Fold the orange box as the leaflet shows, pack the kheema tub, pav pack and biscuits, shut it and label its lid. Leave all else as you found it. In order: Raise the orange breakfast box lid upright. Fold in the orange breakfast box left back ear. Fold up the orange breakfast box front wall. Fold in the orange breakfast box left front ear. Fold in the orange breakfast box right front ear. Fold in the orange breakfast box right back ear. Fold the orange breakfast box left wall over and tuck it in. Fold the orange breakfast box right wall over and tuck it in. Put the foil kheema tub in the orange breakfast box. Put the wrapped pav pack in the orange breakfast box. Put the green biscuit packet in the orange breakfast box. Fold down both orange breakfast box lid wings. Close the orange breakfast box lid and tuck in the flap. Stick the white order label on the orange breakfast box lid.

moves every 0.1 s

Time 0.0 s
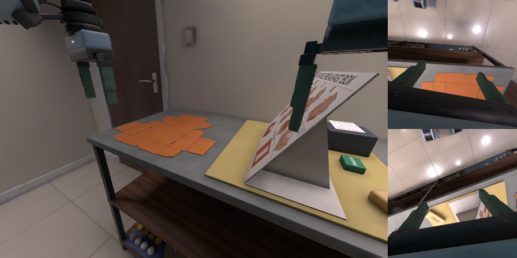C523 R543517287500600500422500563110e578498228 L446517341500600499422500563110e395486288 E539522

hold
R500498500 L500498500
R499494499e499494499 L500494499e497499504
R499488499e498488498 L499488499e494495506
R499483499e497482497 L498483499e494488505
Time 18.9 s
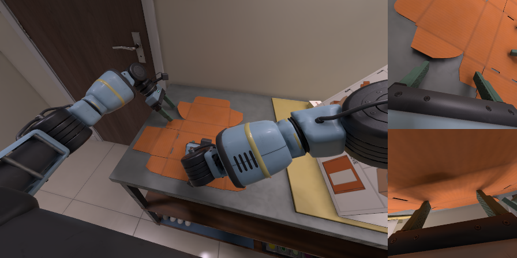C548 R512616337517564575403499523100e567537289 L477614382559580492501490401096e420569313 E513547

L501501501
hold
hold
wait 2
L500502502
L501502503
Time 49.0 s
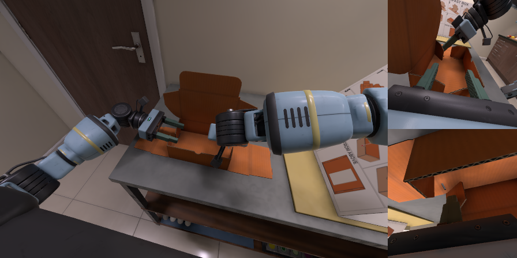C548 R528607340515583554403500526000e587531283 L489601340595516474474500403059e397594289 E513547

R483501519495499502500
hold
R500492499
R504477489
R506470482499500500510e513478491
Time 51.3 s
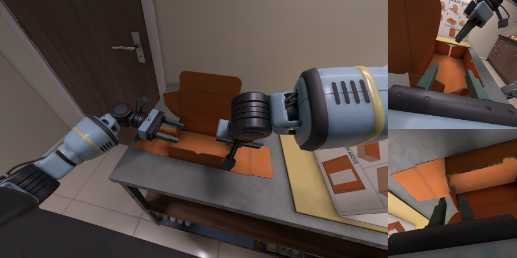C548 R532597326511590541403500525028e595523278 L489601340595516474474500403059e397594289 E513547

R504515509
R503520510
R502523510
R502523510500500500488e497513504
R501515507e496505503
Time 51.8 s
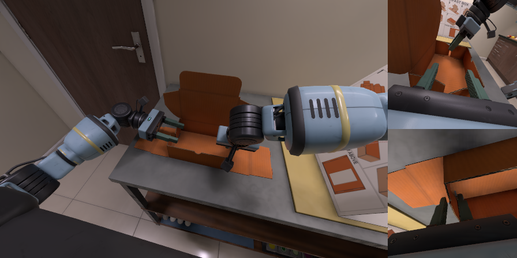C548 R533608331511591541403500525017e594530280 L489601340595516474474500403059e397594289 E513547

R499505504e498500501
hold
hold
R500501501500500500484
hold
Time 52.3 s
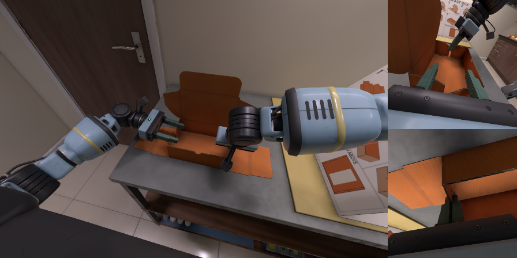C548 R533608331511590542403500525003e594530281 L489601340595516474474500403059e397594289 E513547

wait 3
R500503501
R500506501
hold
hold
R501506501499500500500 L496501502501500502500
L489492504501501505507
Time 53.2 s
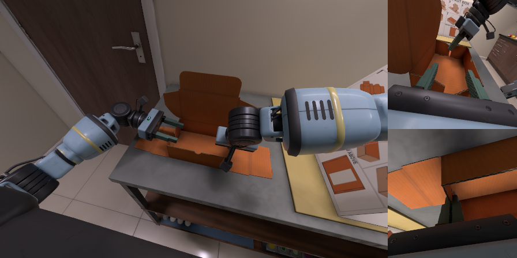C548 R533608331511590542403500525002e594530281 L488600340595519474474499403063e396594289 E513547

L473491510504503511500
L462497514506505517500
L471516511504504513500
L489532505502502506500e502499502
L511528499
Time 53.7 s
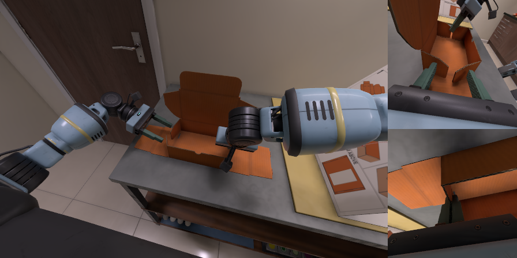C548 R533608331511590542403500525002e594530280 L476607344588538471468500405066e393586292 E513547

L525512495500500501510
L531504492
L531501493500500500529
L528500494
L525500494
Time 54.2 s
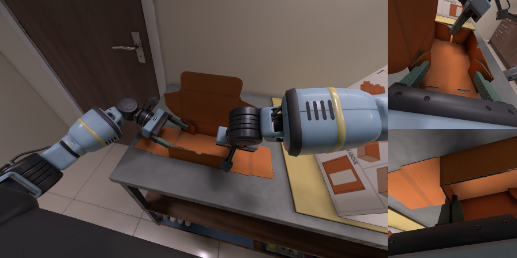C548 R533608331510590542403500525002e594530280 L491608341588538470468500405096e399590294 E513547

L515500496
hold
L502501500
L500501501500500500490
L491500503500500500490
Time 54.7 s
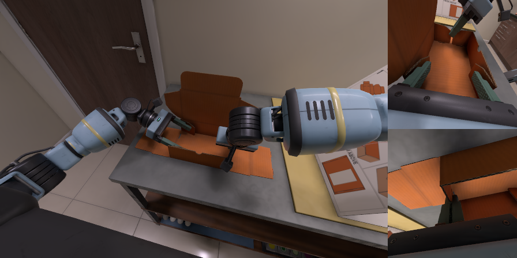C548 R533608331510590542403500525002e594530280 L493608340588538470468500405086e400590294 E513547

L480499506500500500464
L473497508
L469495509500500500465
L462493510
L456492511500501500485
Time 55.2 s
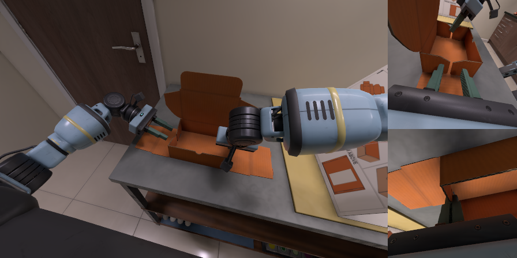C548 R533608331510590542403500525002e594530280 L476606344588538470468500405031e394587292 E513547

L460494510505504503500
L470496508511508506497
L480499505516512509500
L486502503519515511497e499483510
L489503503521516512500
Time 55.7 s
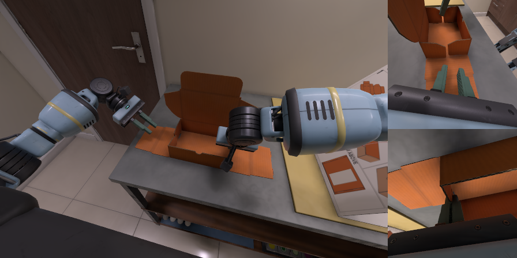C548 R533608331510590542403500525002e594530280 L462604347574558467448518416022e390579295 E513547

L489503504521516512496
L489503504521515512500
L488503504521515512497
L488502505520516511500
L488501506520516511497
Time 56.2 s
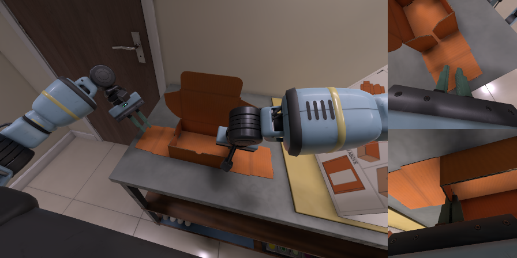C548 R533608331510590542403500525002e594530280 L456605349550583477422532447012e389573298 E513547

L489501506521515512500
L489501506521515512497
L488501506521515511500
L488500507521516511500
L489500507520516512500
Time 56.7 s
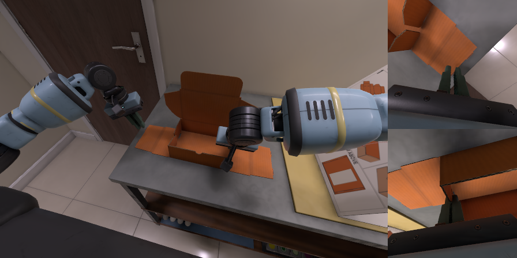C548 R533608331510590542403500525002e594530280 L450605353527596502405527486009e385569296 E513547

L490499507520515512500
L490499507521515511500
L490499507521515511492
L490501507520515511500
L491506506517513510500
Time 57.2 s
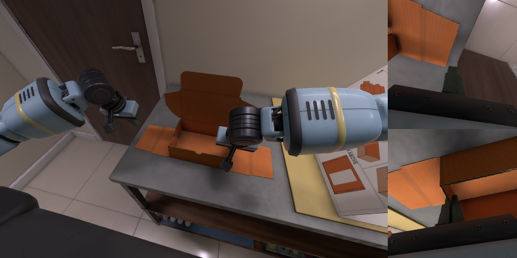C548 R533608331510590542403500525002e594530280 L444605356511593535402505520000e379566291 E513547

L494517505510508506500
L497525503e496502495
L499519501e498502497
L499507501
L500501500500500500500
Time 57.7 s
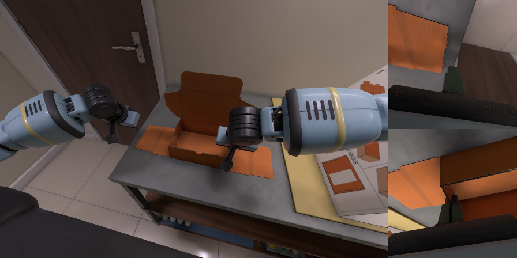C548 R533608331510590542403500525002e594530280 L443613357510591539403500525000e376568288 E513547

hold
L500502501
L503507501
L507513500
L506514500
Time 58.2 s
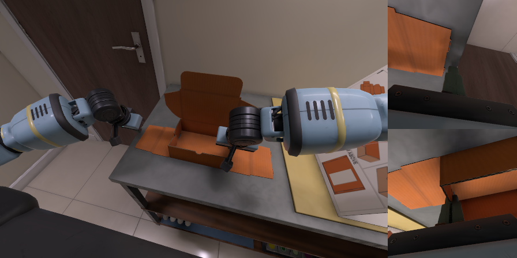C548 R533608331510590542403500525002e594530280 L445616357510591539403500525000e377569289 E513547

L504511500
L506506499
L508502498
L508501499
L505499500
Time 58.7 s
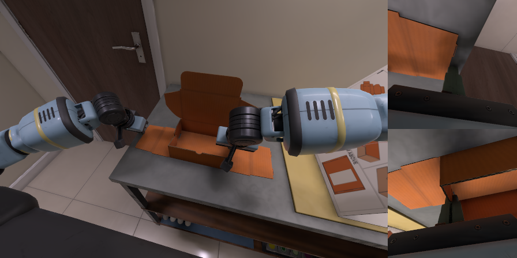C548 R533608331510590542403500525002e594530280 L447618356509591540403499524000e379571290 E513547

L504495500
L503490500
L505482500
L507475499
L511471498
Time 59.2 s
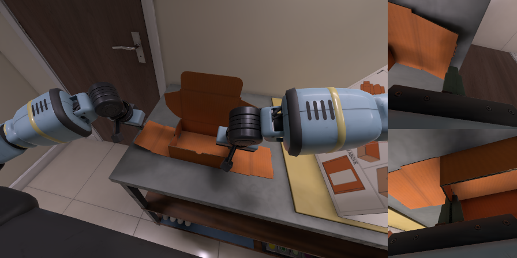C548 R533608331510590542403500525002e594530280 L448609356509591540403499525000e380569291 E513547

L514469497
L518470496
L521471495e512493514
L523473494e515492516
L522476495
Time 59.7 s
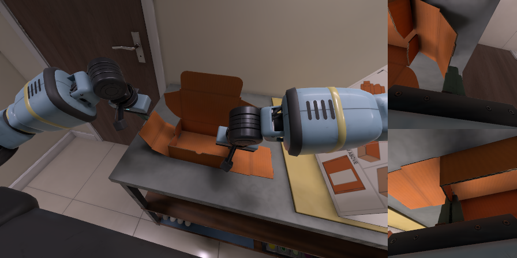C548 R533608331510590542403500525002e594530280 L458593353510591539403499525000e386565298 E513547

L503486500
L481499506500501498500
L471516508499502495500
L472530508498503493500
L478536507498503493500
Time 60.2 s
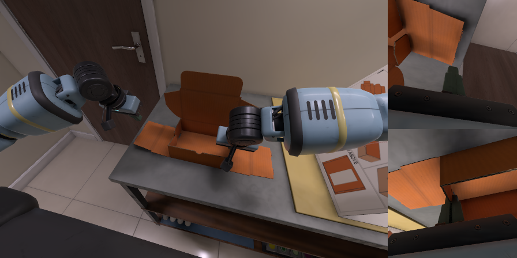C548 R533608331510590542403500525002e594530280 L448600356518591537404507528000e379565292 E513547

L484537506498504492500
L490538504498504492500
L494536502499503493500
L498522501499502496500
L499507501
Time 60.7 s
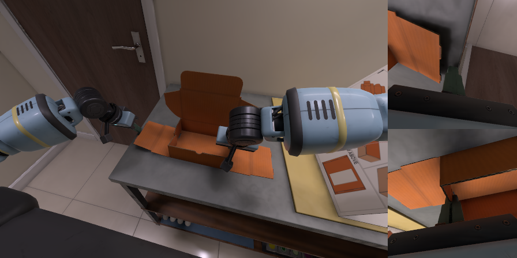C548 R533608331510590542403500525002e594530280 L444615357530589534407519533000e373569284 E513547

hold
hold
L502503500
L504506500
L507505499
L509500498500500499500e502499503
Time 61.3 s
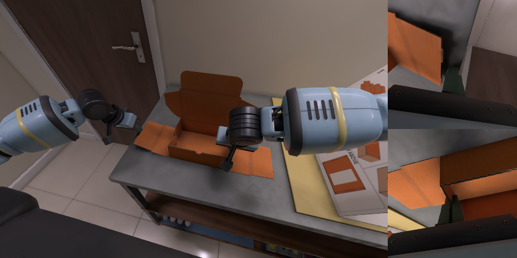C548 R533608331510590542403500525002e594530280 L446617357530589533407519532000e374570285 E513547

L511486498500501498500e501494504
L511473498499502496523
L511467499498503494500
L513469499497504492540
L517474498497504491530
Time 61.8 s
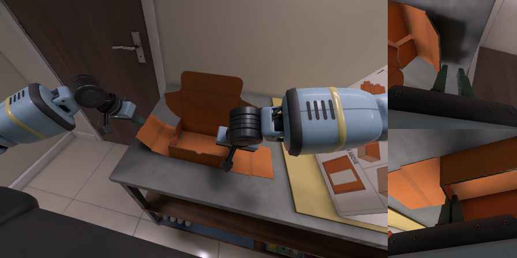C548 R533608331510590542403500525002e594530280 L451603356539587530411527535030e375566287 E513547

L519479498498504491538
L522485498498505491500
L525492498497505490531
L528498497496506488500
L532504495495507487514
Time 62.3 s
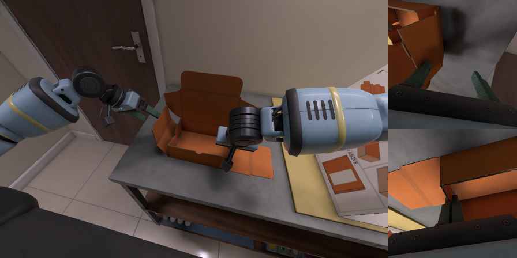C548 R533608331510590542403500525002e594530280 L464596354557579521421546541089e378569290 E513547

L537508493496506488500
L540510492497503491483
L539510490499500500500e519509513
L535509489501497509472e521501517
L527509490503493517500
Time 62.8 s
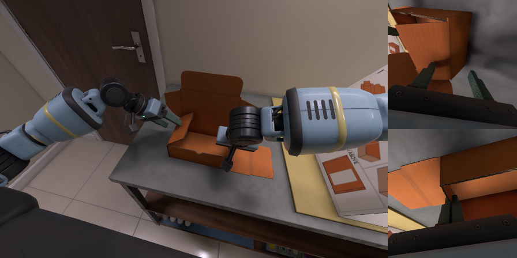C548 R533608331510590542403500525002e594530280 L484600349563576516426553542065e388575296 E513547

L519509492505490523495
L510510495506489525500
L505510497507488526491
L500514498507488527500
L495515500506489526484
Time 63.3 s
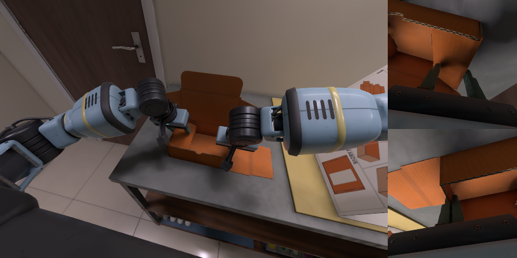C548 R533608331510590542403500525003e594530280 L489605346519592534405510528050e406572308 E513547

L491516501505491521500
L491516500503494515490
L493515500501496509490
L496510500500498504476
L498508500
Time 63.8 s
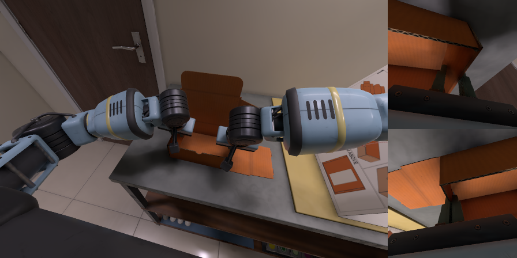C548 R533608331510590542403500525003e594530280 L485609346492591541403484518019e414571311 E513547

L500508499
L501509499498501497500
L501509499498502495500
L501509499497502494500
L501509499497502494500
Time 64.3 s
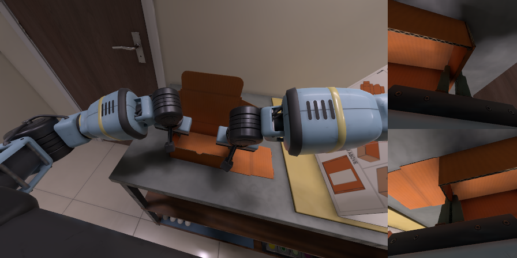C548 R533608331510590542403500525003e594530280 L484609346501592539403492522012e410572309 E513547

L500511499498501497492
L500513500
L500514500e500502499
L500517500499499502497e501503499
L499520500e502506499
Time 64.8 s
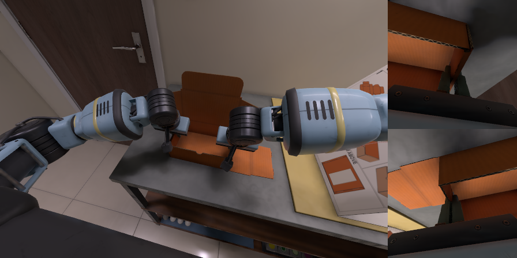C548 R533609332510590542403500525003e594531281 L485610347506592539403497524011e407572308 E513547

L499520500e502507499
L499516500
hold
L499506500499498502504
L499501500
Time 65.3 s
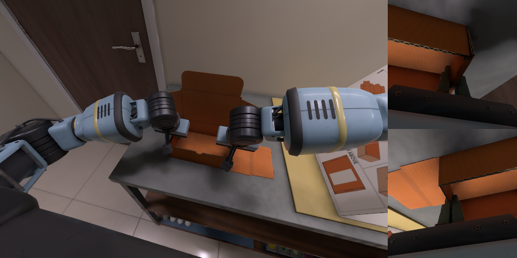C548 R533608331510590542403500525003e594530280 L485612346507592538403497524011e407573308 E513547

L500499500
hold
hold
hold
L500501501500499503490
L501501501500498505500
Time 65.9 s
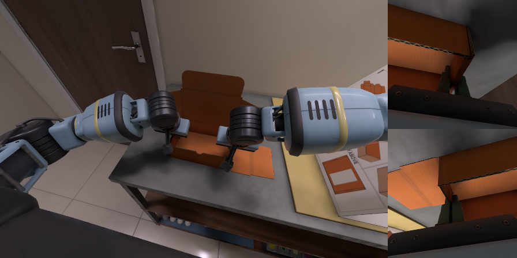C548 R533608331510590542403499525003e594530280 L485612346506592538403496524010e407572308 E513547

L501501502501498505500
L502503502501498506500
L502506502
L502509501
L501511501
